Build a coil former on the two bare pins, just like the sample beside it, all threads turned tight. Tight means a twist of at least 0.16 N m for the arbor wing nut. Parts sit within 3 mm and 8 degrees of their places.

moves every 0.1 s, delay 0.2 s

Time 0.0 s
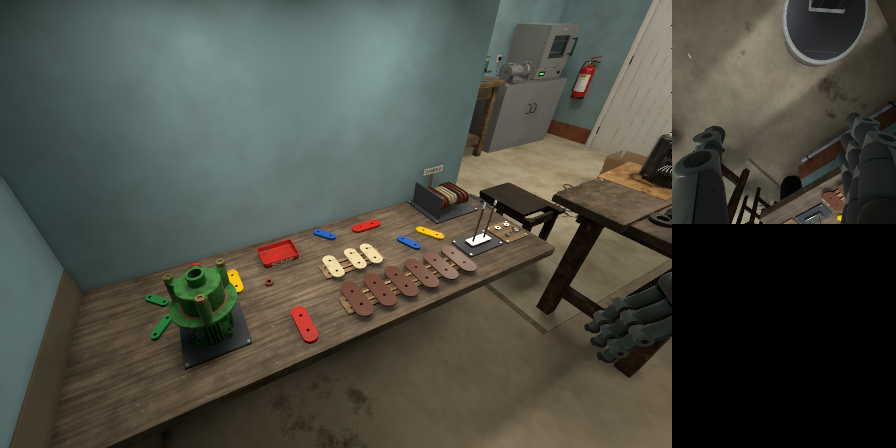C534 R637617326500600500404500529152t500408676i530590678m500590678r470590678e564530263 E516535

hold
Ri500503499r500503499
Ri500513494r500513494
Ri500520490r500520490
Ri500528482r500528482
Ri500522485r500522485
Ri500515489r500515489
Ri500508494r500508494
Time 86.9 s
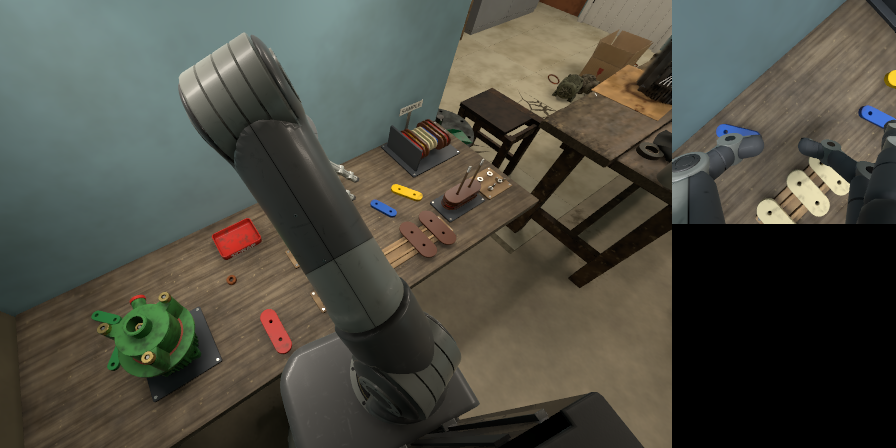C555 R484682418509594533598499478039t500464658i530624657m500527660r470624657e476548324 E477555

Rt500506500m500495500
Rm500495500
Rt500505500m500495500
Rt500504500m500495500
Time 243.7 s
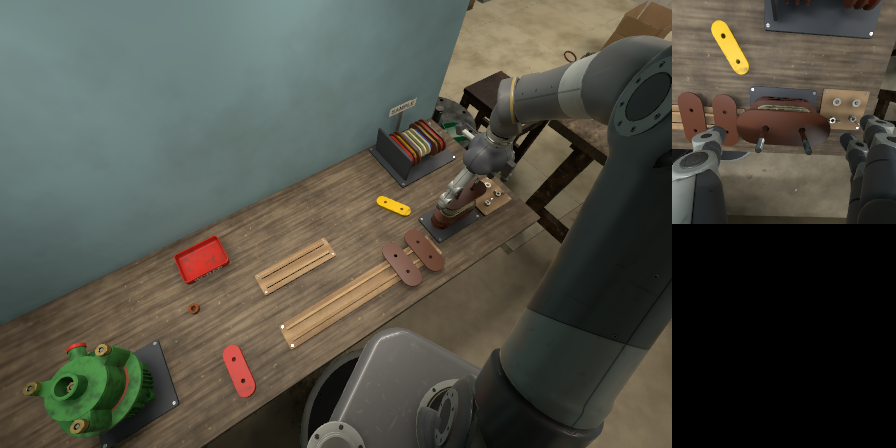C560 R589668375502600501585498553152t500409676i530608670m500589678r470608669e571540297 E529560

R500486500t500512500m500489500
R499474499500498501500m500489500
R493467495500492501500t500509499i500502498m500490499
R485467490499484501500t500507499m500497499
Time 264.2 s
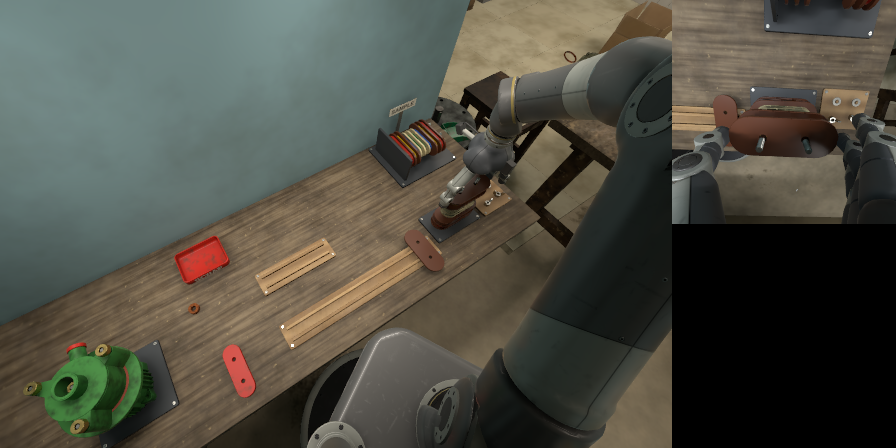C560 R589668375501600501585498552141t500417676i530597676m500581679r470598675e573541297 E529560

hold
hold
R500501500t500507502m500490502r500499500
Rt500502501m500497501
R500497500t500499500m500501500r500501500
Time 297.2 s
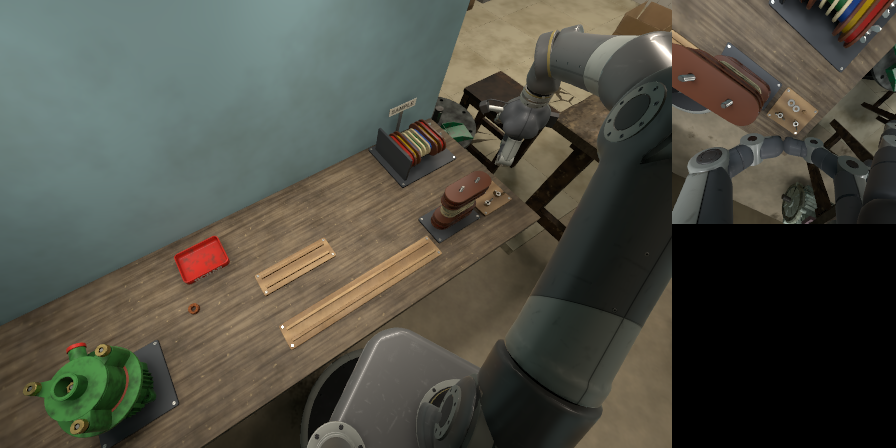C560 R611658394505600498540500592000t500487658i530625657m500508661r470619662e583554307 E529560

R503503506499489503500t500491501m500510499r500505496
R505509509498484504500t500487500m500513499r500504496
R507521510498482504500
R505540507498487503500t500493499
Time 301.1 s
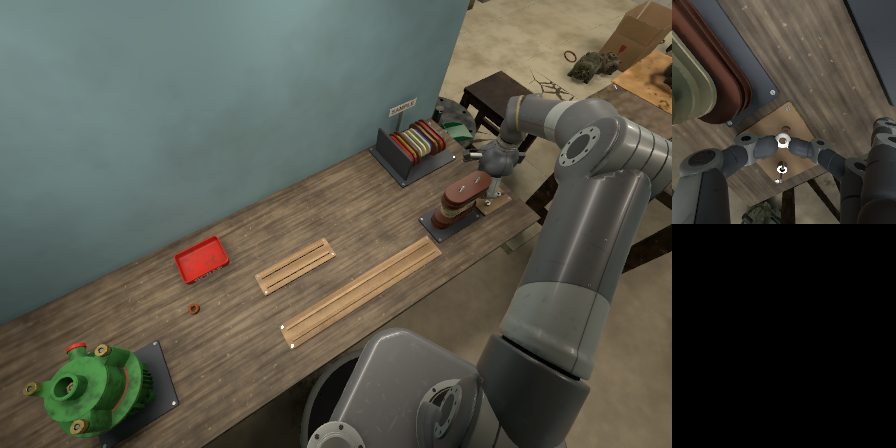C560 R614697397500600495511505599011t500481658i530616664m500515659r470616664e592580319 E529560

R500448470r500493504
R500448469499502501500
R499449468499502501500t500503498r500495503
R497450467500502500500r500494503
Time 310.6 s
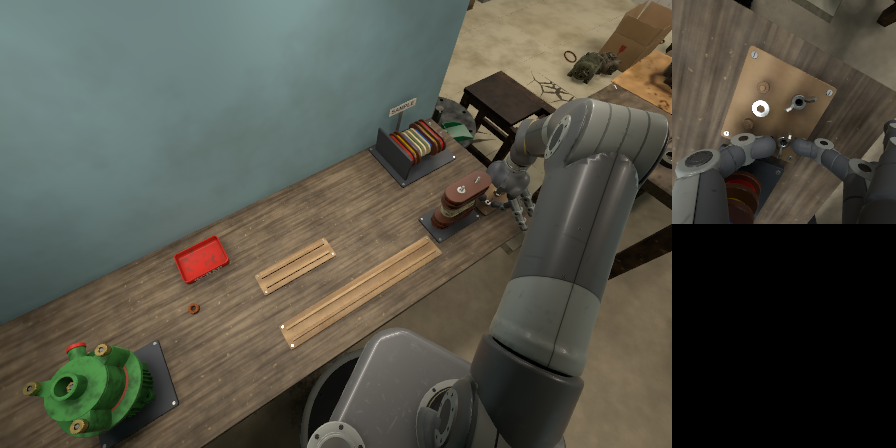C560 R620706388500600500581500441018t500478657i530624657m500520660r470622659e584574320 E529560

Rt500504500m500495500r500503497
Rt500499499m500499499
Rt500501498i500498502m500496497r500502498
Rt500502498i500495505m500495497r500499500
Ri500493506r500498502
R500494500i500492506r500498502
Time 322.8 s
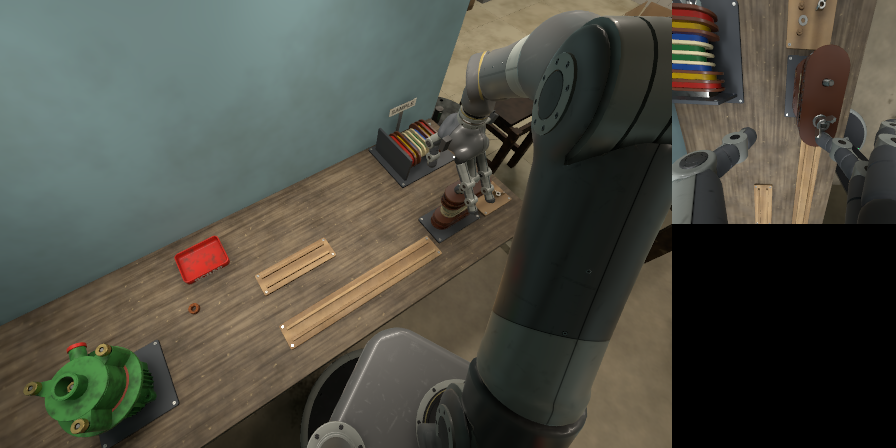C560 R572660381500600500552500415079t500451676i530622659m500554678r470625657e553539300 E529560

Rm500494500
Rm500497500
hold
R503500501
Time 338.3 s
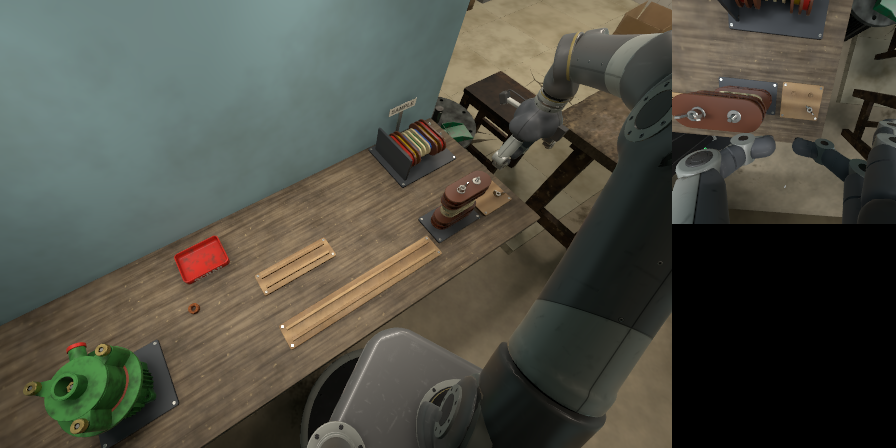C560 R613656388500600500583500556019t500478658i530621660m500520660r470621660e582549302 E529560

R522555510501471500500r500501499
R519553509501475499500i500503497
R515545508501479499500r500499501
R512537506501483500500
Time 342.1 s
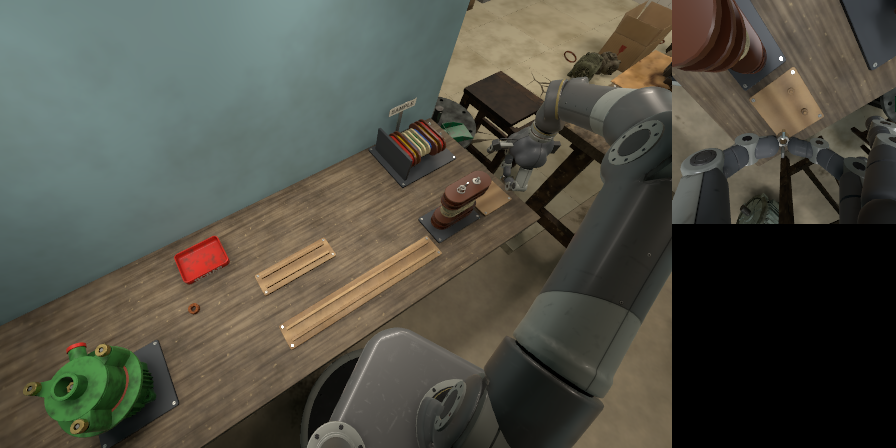C560 R626681394500600501508499600009t500482658i530609669m500515660r470608669e597571310 E529560

R473452488499484501500i500494503r500492504
R467463485499481500500i500496502
R462479484499478500500i500497501r500496502
R464492484499479501500i500496502r500497501
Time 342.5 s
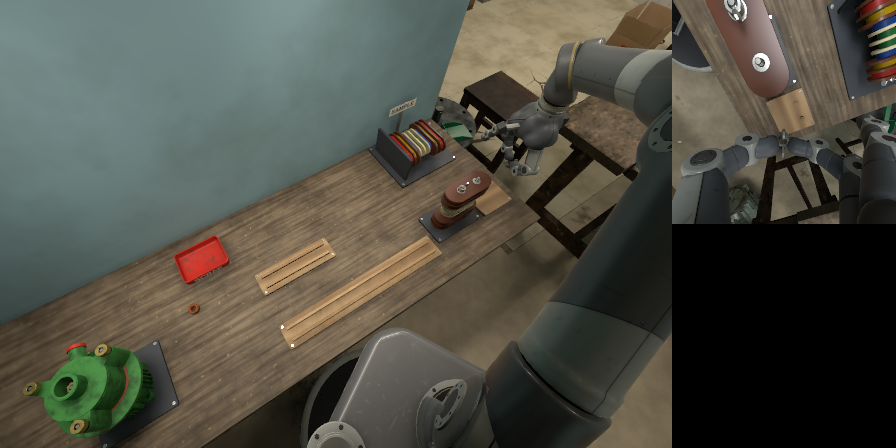C560 R615659389500600501486499599009t500482658i530601674m500514660r470599674e591554302 E529560

R470498487499482501500
R477499490499486500500i500496502r500498501
R484500492500491500500
R490500496500495501500
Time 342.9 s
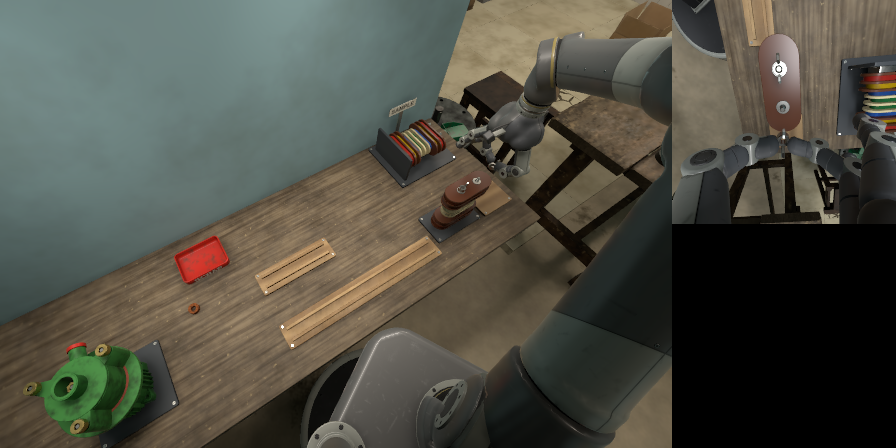C560 R600655383500600500457500590009t500482658i530597675m500514660r470595676e586545295 E529560

R497500498
hold
hold
hold
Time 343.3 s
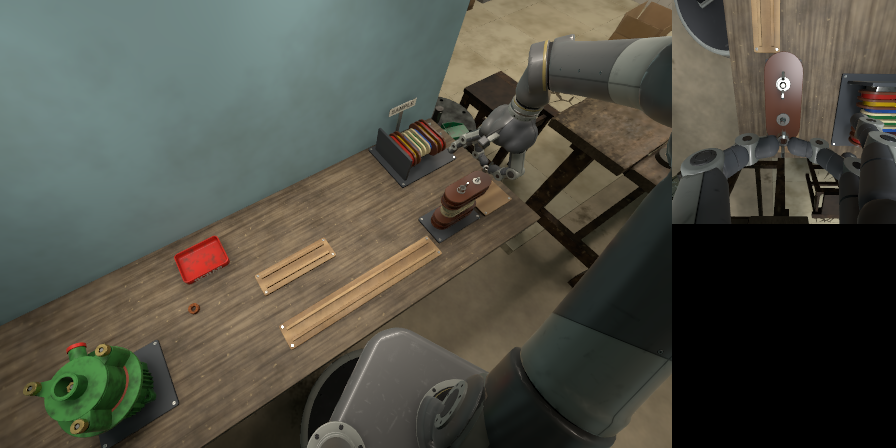C560 R597655381500600500451500587009t500482658i530595676m500514660r470595676e585543293 E529560

hold
hold
R500500500500499500500
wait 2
R497505498
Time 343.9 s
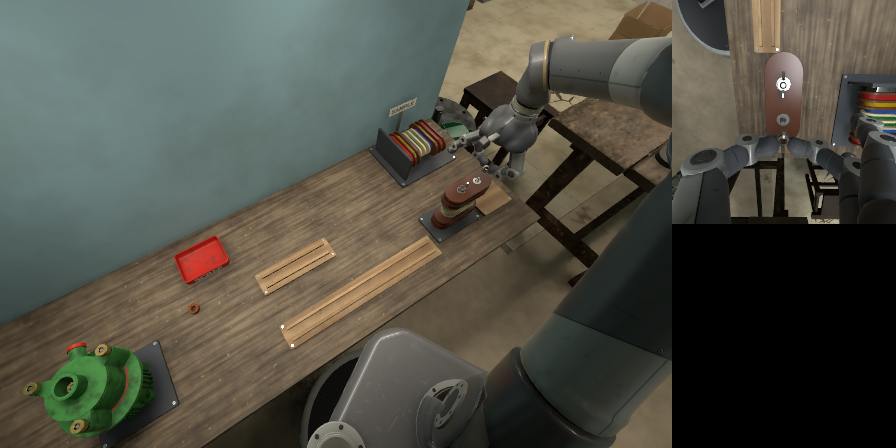C560 R597655381500600500451500587009t500482658i530595676m500514660r470595676e585543293 E529560

R493510496e502501500
R493512496e502501500
R496510497e501501501
R498508498e501502502
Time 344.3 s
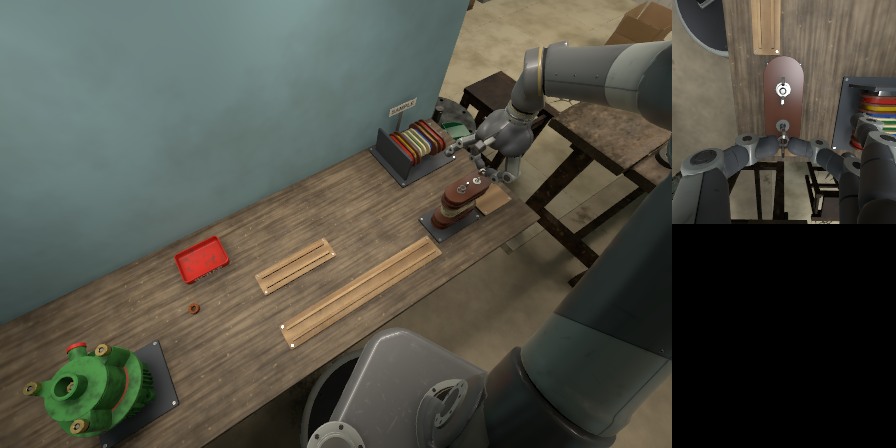C560 R595658380500600500451500587009t500482658i530595676m500514660r470595676e585543293 E529560

R499507500e501502502
R500506500e501502502
R500505500e501502501
R499503500e501501501
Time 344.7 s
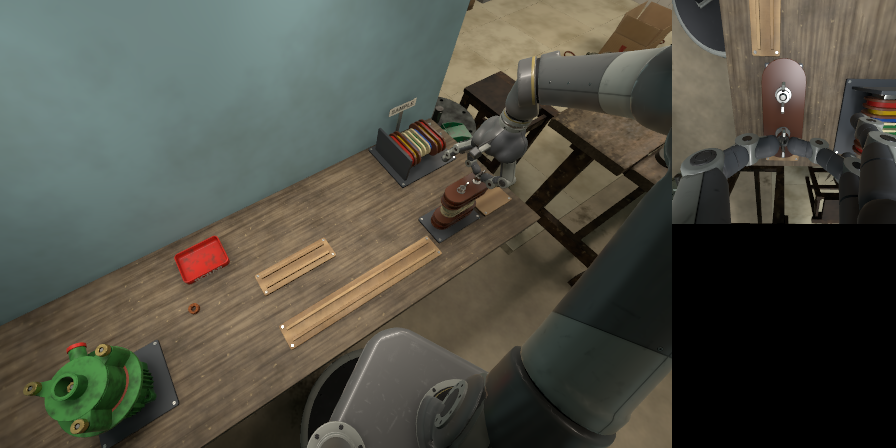C560 R594662380500600500451500587009t500482658i530595676m500514661r470595676e586544294 E529560

Re500501501
hold
hold
hold
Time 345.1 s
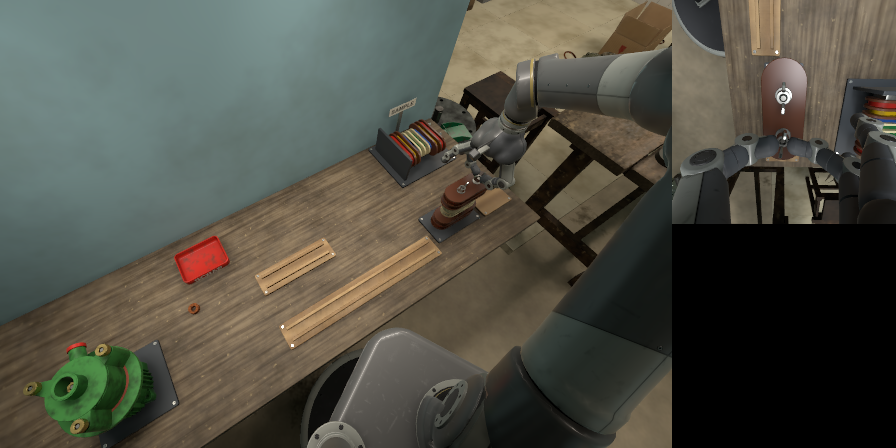C560 R594662380500600500451500587009t500482658i530595676m500514660r470595676e586544294 E529560

R500500501t500503498m500496498
R500498501t500500501m500499500
R500496500t500498500m500502500
R500495500t500497500m500503500
R500495500t500496499m500505500
R500496500t500490499i500513493m500512500r500513493
R500496500t500483500i500517491m500519500r500517491
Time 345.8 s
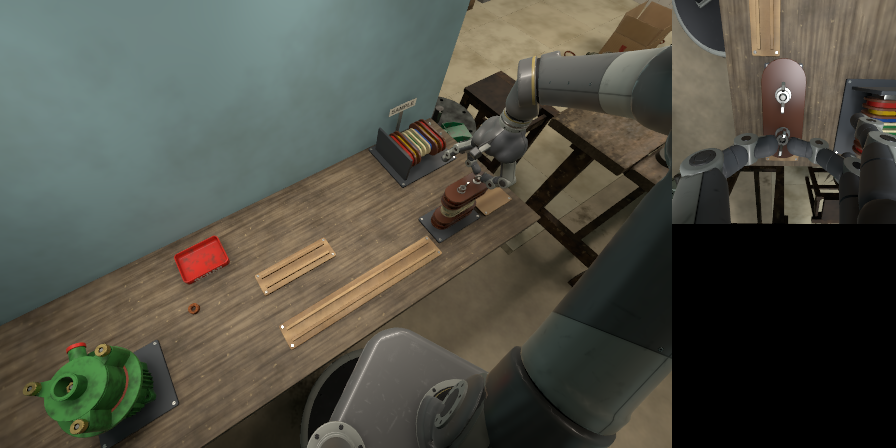C560 R594661380500600500451500587011t500480659i530595676m500515660r470595676e586544294 E529560

R500496500t500482508i500517490m500525513r500521487
R500496500t500478518i500515490m500523518r500516489
R500496499i500510492m500515515r500513490
R501498498i500510492r500509493
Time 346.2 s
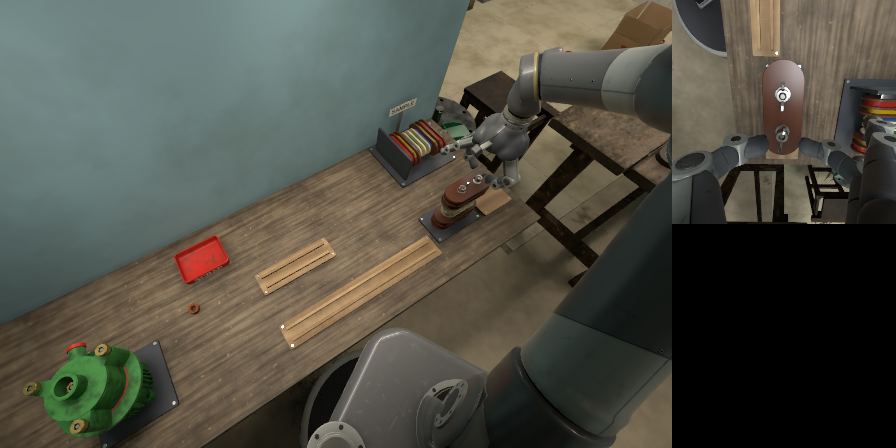C560 R594659380500600500451500587042t500467659i530610669m500532663r470610668e585543293 E529560

R502499496
R503500495t500499501r500503498
R503500495500499500500t500501499i500504496
R503500495
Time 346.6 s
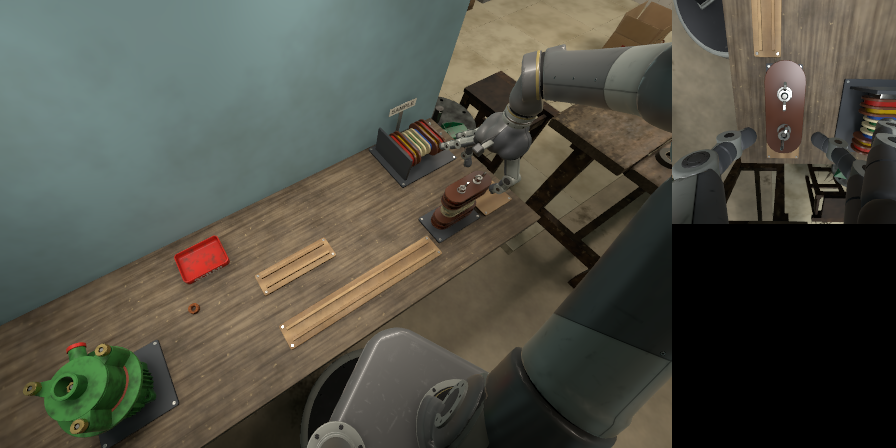C560 R594658379500600500451500587073t500451676i530619662m500547678r470623658e585542292 E529560

R503500495i500502498
R503500495i500504496
R503500496500499500500
R502500496
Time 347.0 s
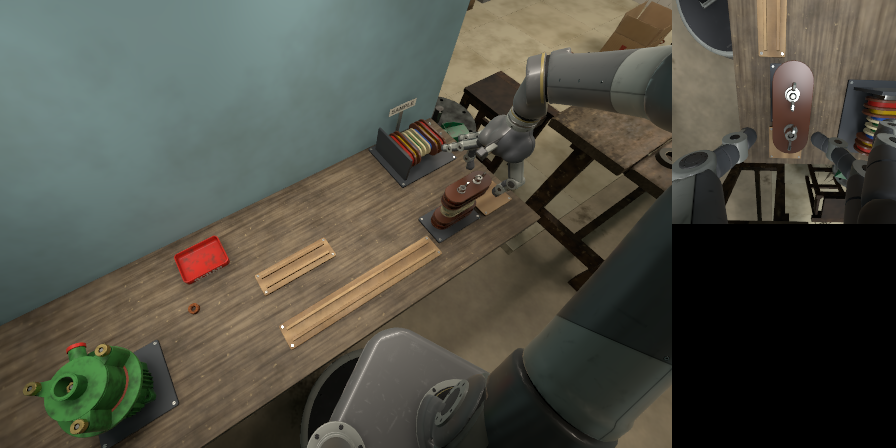C560 R596658377500600500450500586073t500451676i530621660m500547678r470624658e585541291 E529560

R502500495
R503500495500499500500
R503500495
R503500495
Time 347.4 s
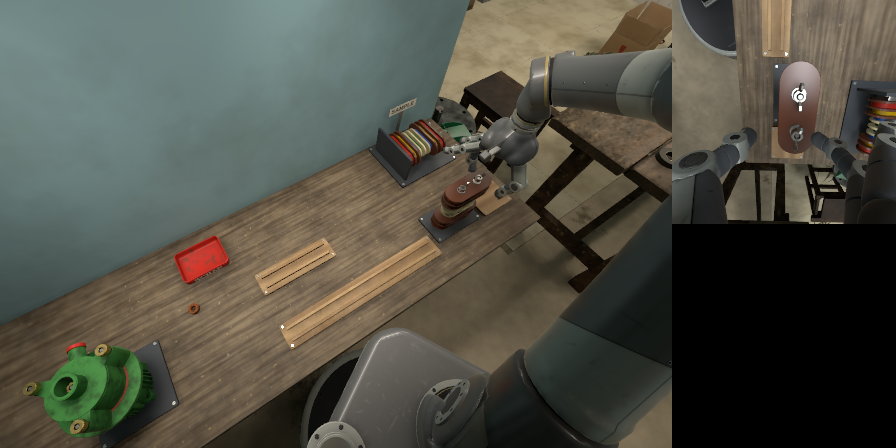C560 R597658375500600500449500586073t500451676i530622660m500547678r470624658e586541289 E529560

R504499496
R510499500
R516500503
R517501500
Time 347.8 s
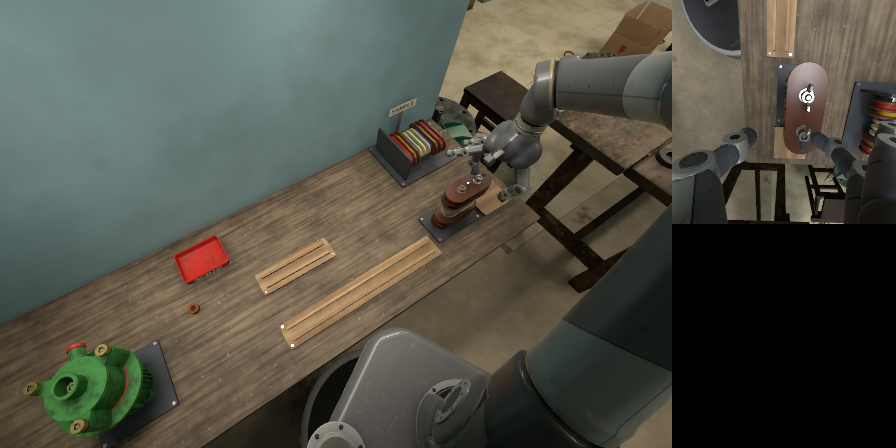C560 R598658373500600500448500586073t500451676i530622660m500547678r470624658e586540288 E529560

R513501495
R507500490
R502500486m500497500
R494500485m500495500
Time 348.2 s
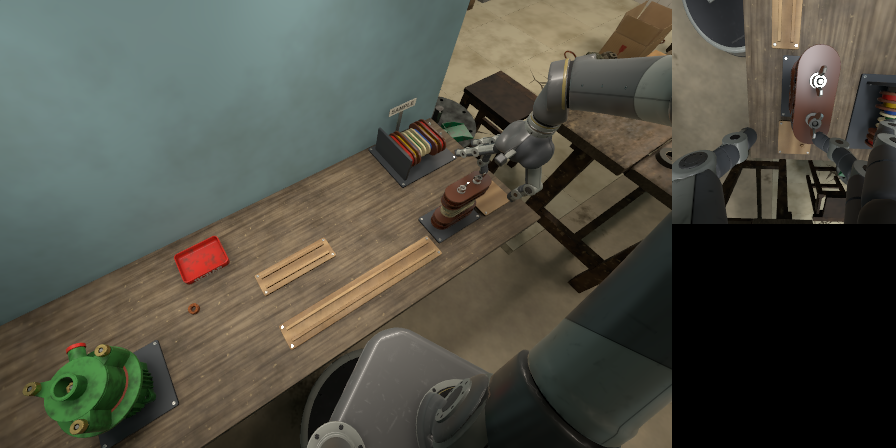C560 R605658372500600500448500586075t500451676i530622660m500550678r470624658e588541287 E529560

R488500486
R482501487499499500500m500494500
R477501491
R479501498
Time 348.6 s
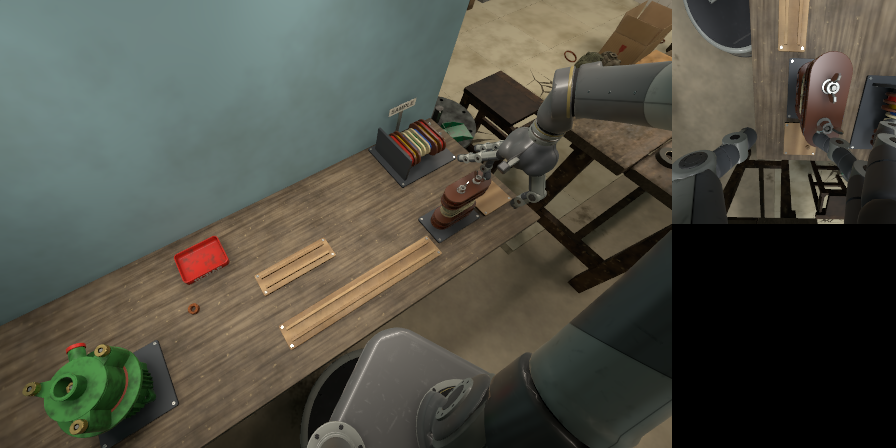C560 R604658367500600501449499586073t500451676i530622660m500548678r470624658e586538283 E529560

R484501505m500502501
R491501510m500505501
R498501514m500506501
R506501515m500507500
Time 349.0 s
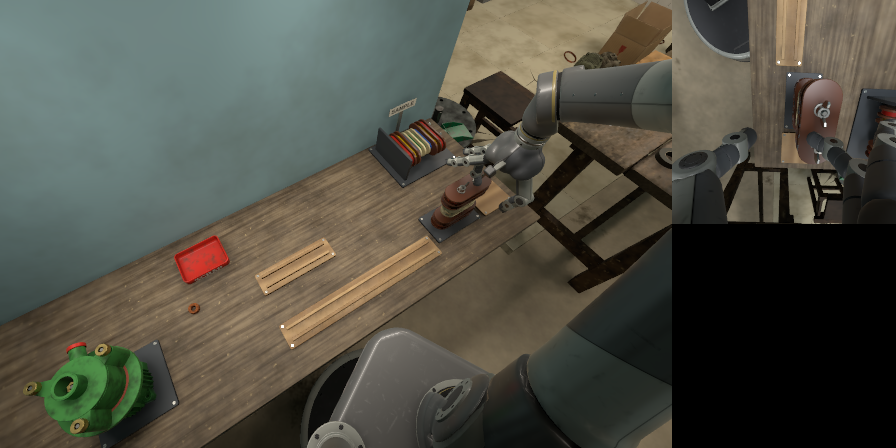C560 R597658365500600500449500586067t500451676i530622660m500541678r470624658e584536283 E529560

R512501515m500507500
R516500512m500507500
R520500508
R519500501
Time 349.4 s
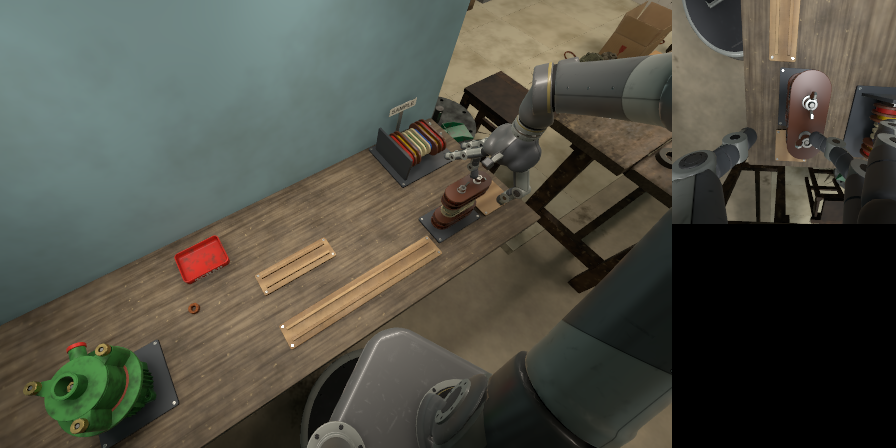C560 R597659371500600500448500585071t500451676i530622660m500545678r470624658e585539287 E529560

R515500495m500498500
R508500490m500495500
R502500486m500494500
R494500485m500493500
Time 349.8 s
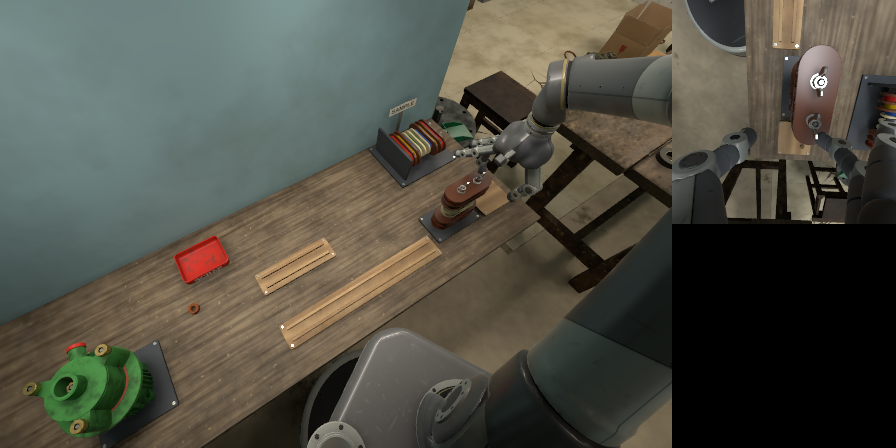C560 R605659372500600500448500585079t500451676i530622660m500554678r470624658e588541288 E529560

R488500486m500492499
R481501487m500492499
R475501490m500494499e495494495
R479501497m500497500
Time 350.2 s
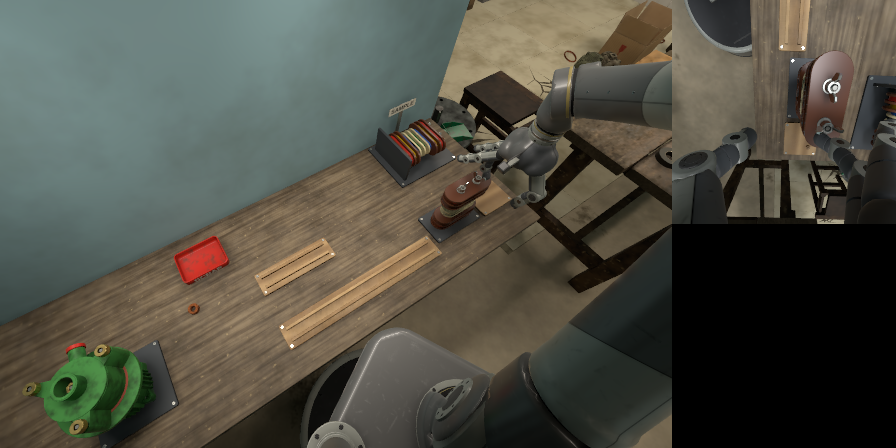C560 R604659367501600501449500586075t500451676i530622660m500549678r470624658e586538284 E529560

R485502504
R491501511m500504501
R498500515m500506501
R506501515m500508501
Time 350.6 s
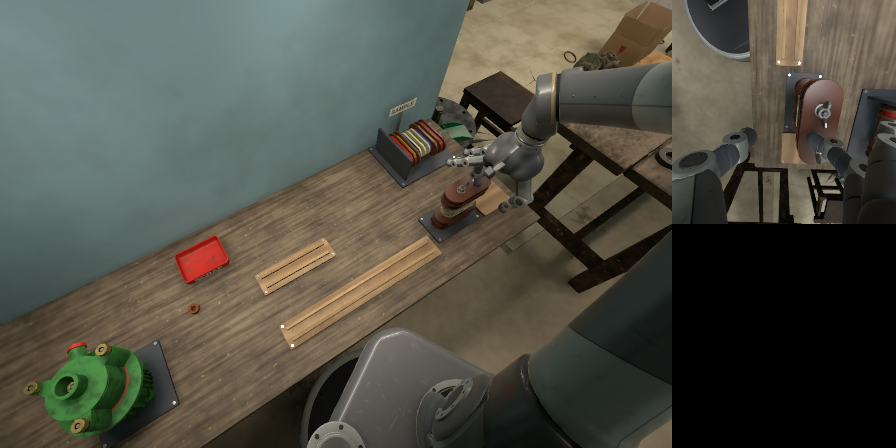C560 R596659365500600500448500586066t500451676i530622660m500540677r470624658e584536283 E529560

R512501515m500508501
R516500512m500508501
R520501508
R519501501
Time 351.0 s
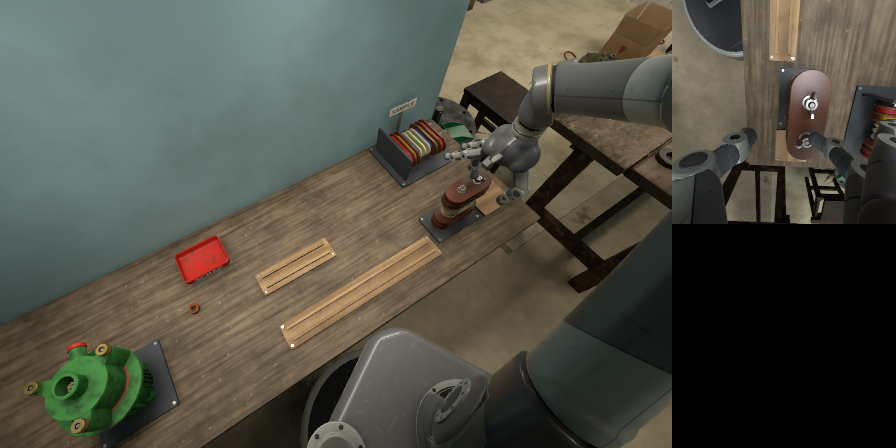C560 R598659371500600500448500585071t500451676i530622660m500546678r470624658e586540287 E529560

R515500495
R509500490m500496500
R502500486m500494500
R494500484m500492500
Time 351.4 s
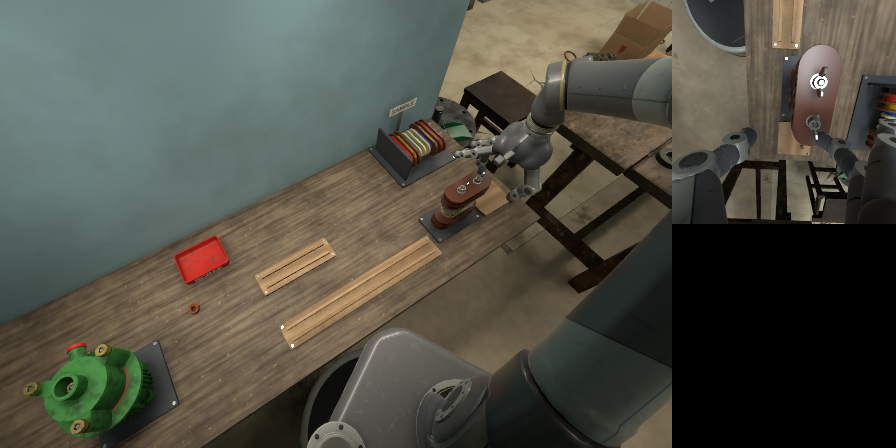C560 R604659373500600500448500585079t500451676i530622660m500553678r470624658e589542288 E529560

R488500485m500491500
R481501487m500492500
R476501491m500494500
R479501498m500498500
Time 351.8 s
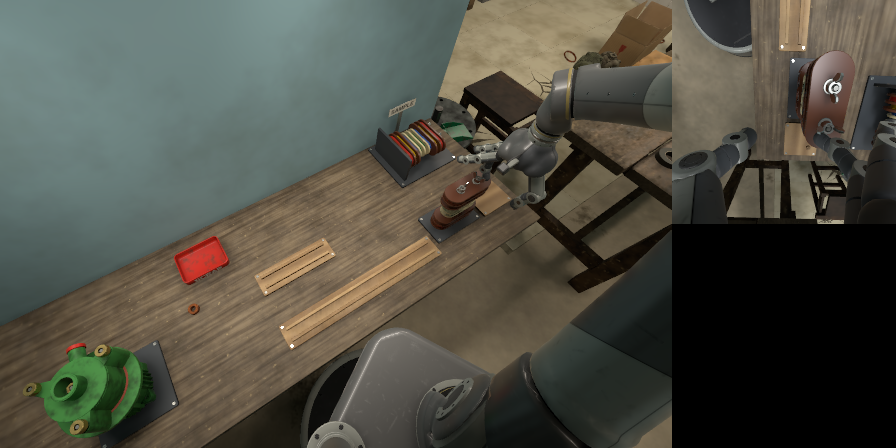C560 R605659367501600501449500586076t500451676i530622660m500551679r470624658e587538284 E529560

R483502505m500502500
R490501511m500505500
R497500515m500506500
R506500515m500507500
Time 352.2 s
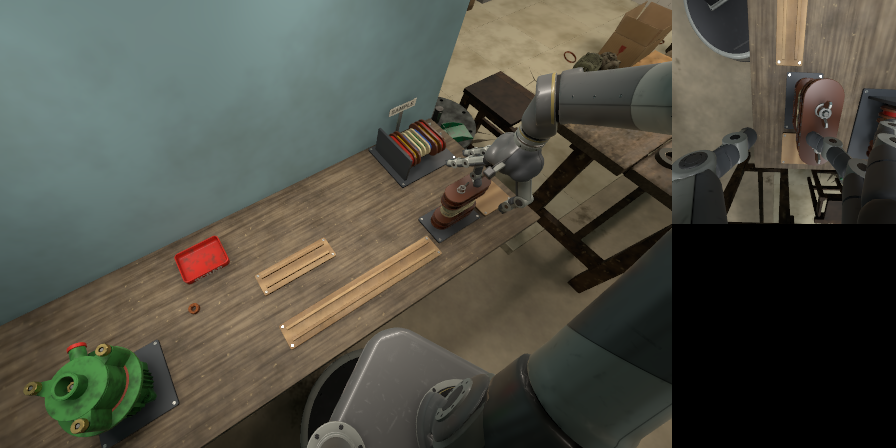C560 R596660365500600500449500586066t500451676i530622660m500540678r470623658e584536284 E529560

R512501515m500507500
R516501512m500507500
R520501507m500505500
R519500501
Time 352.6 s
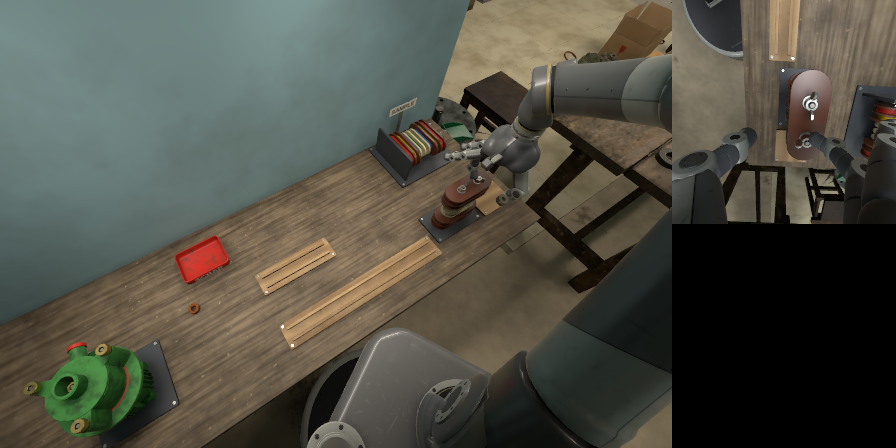C560 R597659371500600500448500585071t500451676i530622660m500546678r470623658e586540288 E529560

R515500495m500498500
R508500490m500496500
R502500486m500494500
R494500485m500492500
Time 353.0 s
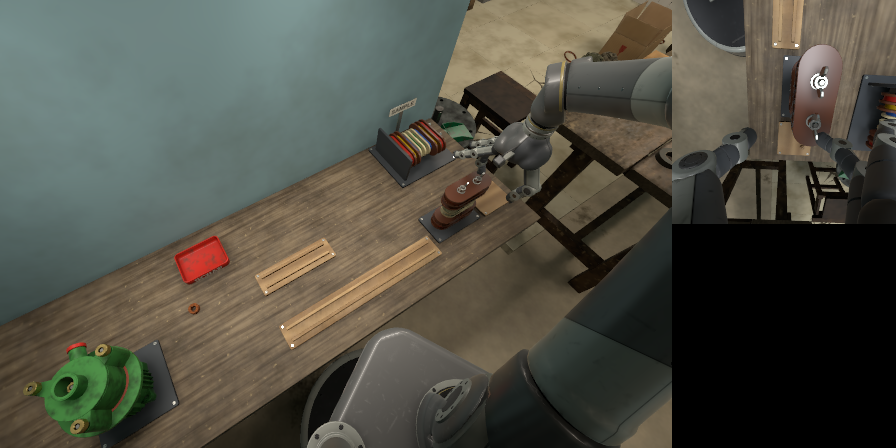C560 R604660373500600500448500585079t500451676i530622660m500554678r470623658e589542288 E529560

R489500486m500491500
R489501489m500491500
hold
hold
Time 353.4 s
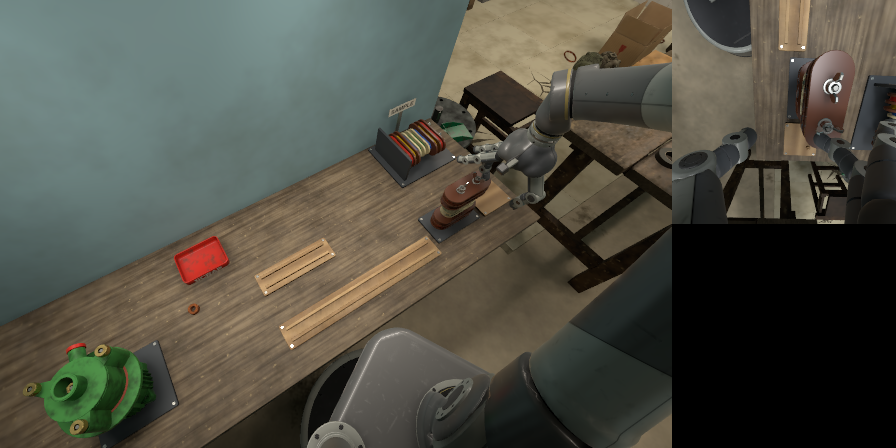C560 R604660367501600501449500586075t500451676i530622660m500549678r470624658e587538284 E529560

hold
R490501497m500500501
R482501495m500501501
R480501499m500503501
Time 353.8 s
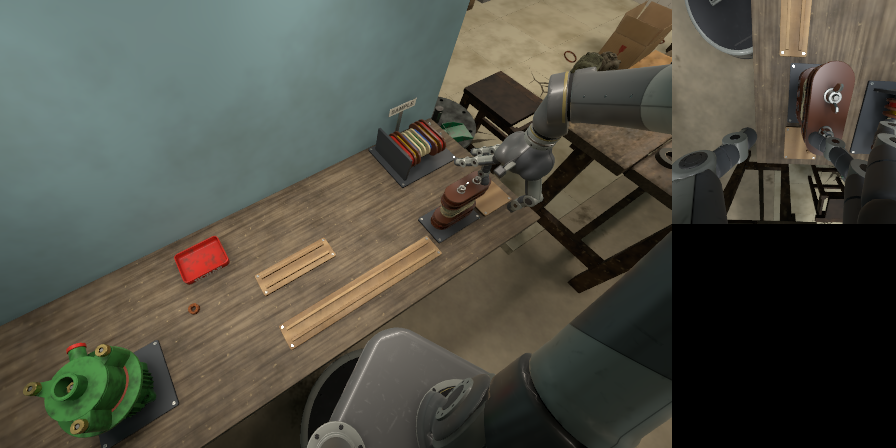C560 R603660366500600500448500586069t500451676i530622660m500544678r470623658e586538283 E529560

R484501505
R491501511m500506500
R498501514m500507500
R506500515m500508500
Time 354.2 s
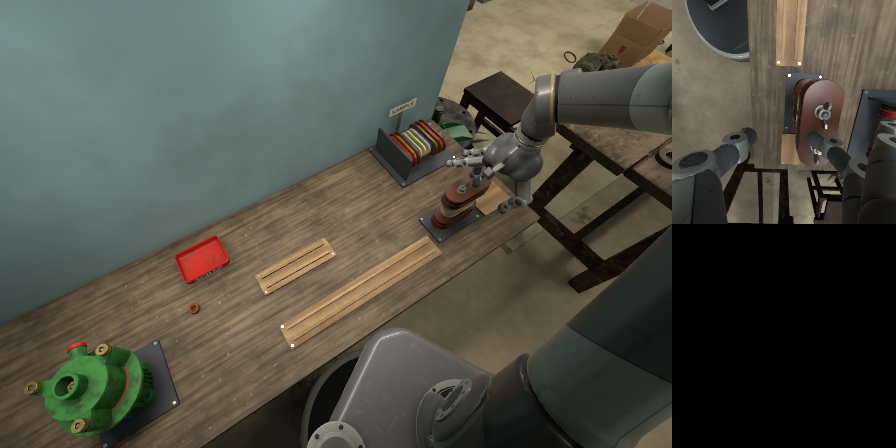C560 R596660365500600500448500586067t500451676i530622660m500542678r470623658e584537284 E529560

R511500514m500507500
R513500511m500506500
R512500506
R511500502
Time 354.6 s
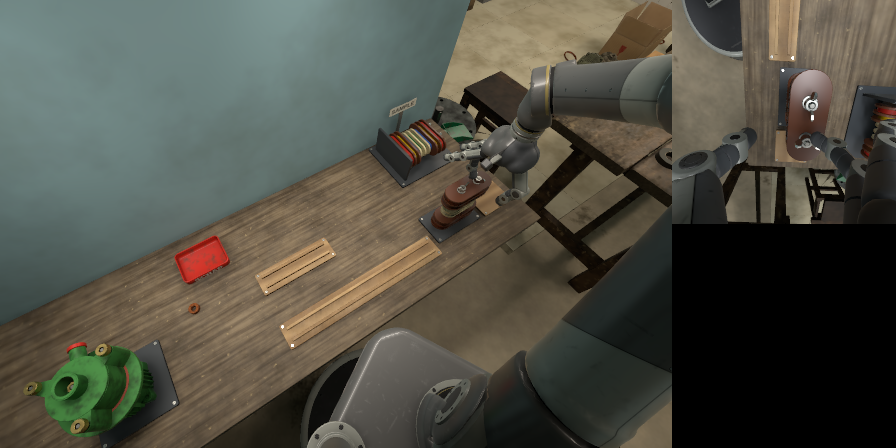C560 R597660371500600500448500585073t500451676i530622660m500548678r470623658e586540288 E529560

R509500500m500498500
R508500497
R508500495m500495500
R509500492m500493500
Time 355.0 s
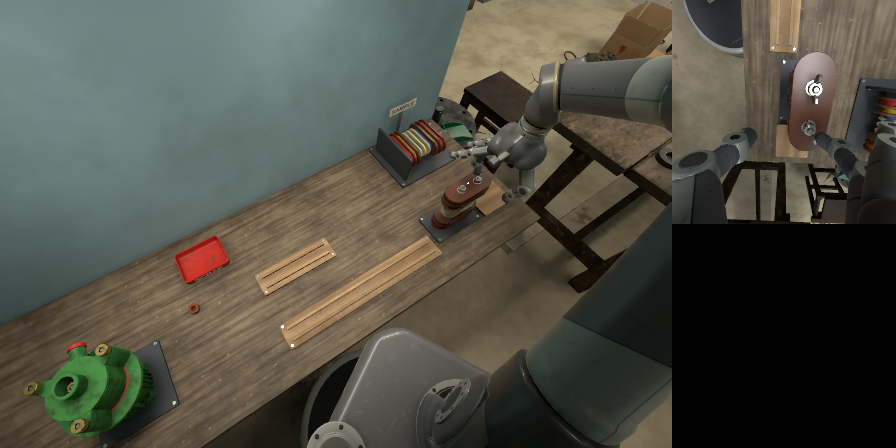C560 R601660373500600500448500585078t500451676i530622660m500553678r470623658e587541289 E529560

R510500491m500490499e505499493
Rm500485499
Rm500480499
R505500497m500477499
